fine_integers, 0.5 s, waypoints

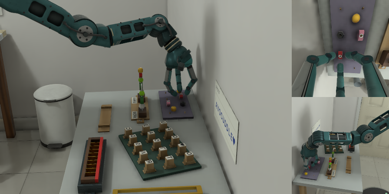R 646 204 40, 7 0 -100, -90 43 -6, 31, tips 0 -23 153, 21 12 153, -20 12 153. Base. Camera 595 -1143 601, -5 92 -40, 100 4 -3
64633,20382,4047,-16426,26083,-551,3056,0,-2344,15307,2074,1198,15293,-2023,1168,15263,0,0,0

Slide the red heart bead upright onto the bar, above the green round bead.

64641,20392,3027,-16421,26065,-561,3039,0,-2352,15306,2084,1199,15289,-2083,1206,15262,-5,0,2
